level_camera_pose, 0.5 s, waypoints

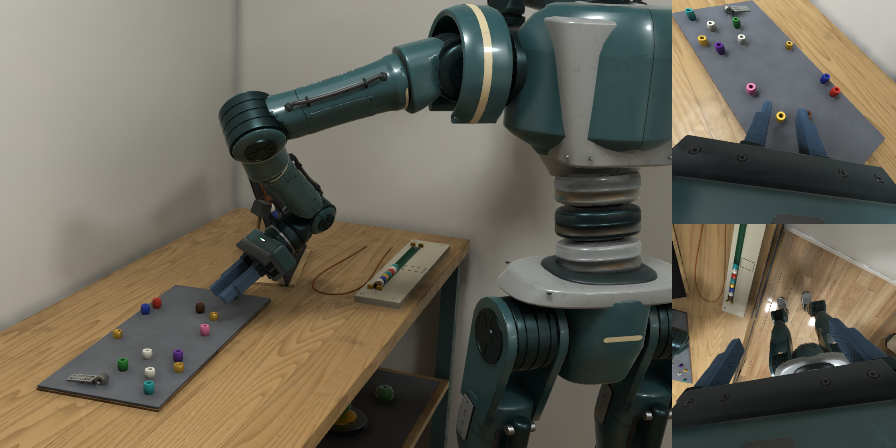R 299 240 1621, 0 100 0, 97 0 24, 110. L -170 545 1428, -71 58 -41, -49 2 87, 31. Base. Camera 601, 1 28 96, 100 -4 0
R575560655500600500597500524110 L457636607429558459451502587031 B500500500

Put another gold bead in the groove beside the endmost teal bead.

L455644606429557459451501587031
